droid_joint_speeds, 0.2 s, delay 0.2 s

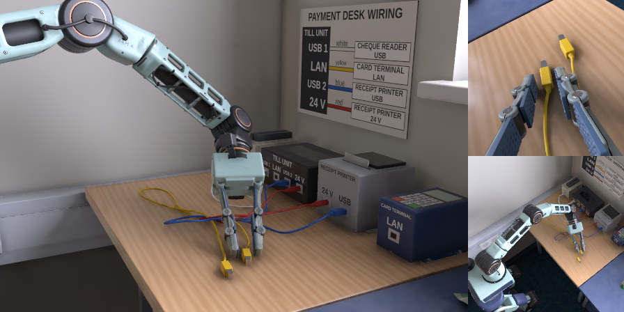R joints -11 72 -10 60 140 -80 -48, 591 -155 22, -26 -78 -57, -95 31 1, 27. Torso joints 329. Camera 245 -866 372, 40 88 -24, 91 -42 0

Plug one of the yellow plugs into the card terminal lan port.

[0.00, 0.00, 0.00, 0.00, 0.00, 0.00, 0.00, 1.00, 0.000]
